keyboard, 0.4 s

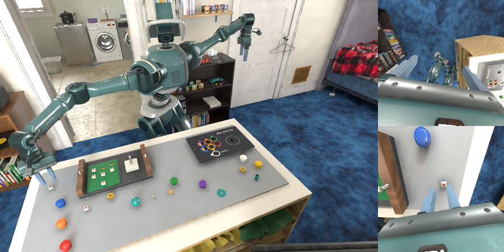R -591 652 546, 1 100 -1, -80 0 -60, 27. L 335 401 1303, 0 100 0, -2 0 -100, 110. Base. Camera 1573, -1 58 81, 100 2 0

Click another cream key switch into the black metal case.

R> a7 f13 s2 e3
